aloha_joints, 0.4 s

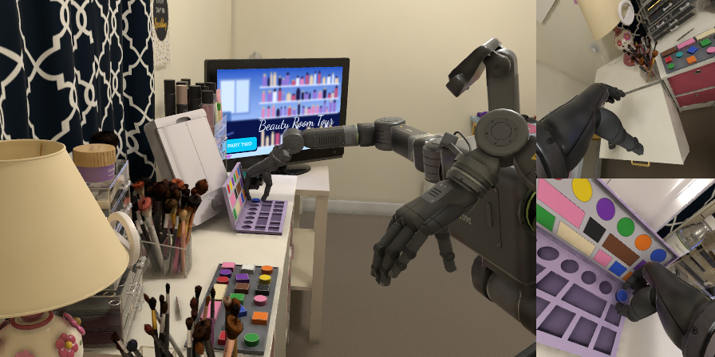R joints 92 96 -86 81 88 -44 7, 460 -671 26, 4 -1 -100, 94 -34 4, 18, tips 15 24 124, 15 70 126, 6 44 70, -10 40 61, -22 40 55. L joints 115 74 -65 124 85 -94 48, 444 306 228, 0 0 -100, -100 0 0, 96, tips 15 12 123, 21 -106 124, 4 -106 125, -13 -107 122, -28 -104 102. Torso joints 144. Camera 837 956 568, -24 -93 -28, -97 24 3
[2.002, 1.294, -1.140, 2.163, 1.476, -1.639, 0.840, 1.00, 0.015, 0.012, 0.123, 0.021, -0.106, 0.124, 0.004, -0.106, 0.125, -0.013, -0.107, 0.122, -0.028, -0.104, 0.102, 1.597, 1.670, -1.495, 1.414, 1.530, -0.766, 0.125, 0.19, 0.015, 0.024, 0.124, 0.015, 0.070, 0.126, 0.006, 0.044, 0.070, -0.010, 0.040, 0.061, -0.022, 0.040, 0.055, 0.144]

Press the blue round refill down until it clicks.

[2.002, 1.294, -1.140, 2.163, 1.477, -1.638, 0.840, 1.00, 0.015, 0.012, 0.123, 0.021, -0.106, 0.124, 0.004, -0.106, 0.125, -0.013, -0.107, 0.122, -0.028, -0.104, 0.102, 1.609, 1.676, -1.469, 1.423, 1.524, -0.802, 0.126, 0.19, 0.015, 0.024, 0.124, 0.015, 0.070, 0.126, 0.006, 0.043, 0.073, -0.010, 0.039, 0.064, -0.022, 0.040, 0.059, 0.144]
